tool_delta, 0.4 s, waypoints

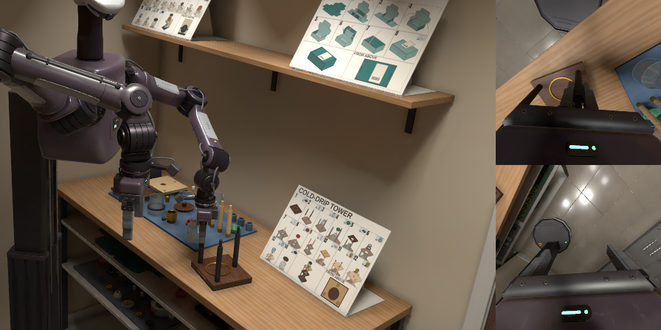R -205 581 1182, 0 100 0, -2 0 -100, 110. L -68 881 1723, 0 100 0, -7 0 100, 16. Base. Camera 997, 3 33 94, 100 -10 0

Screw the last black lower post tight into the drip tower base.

R500500500500500500500 L500500499500500522484 B500500500
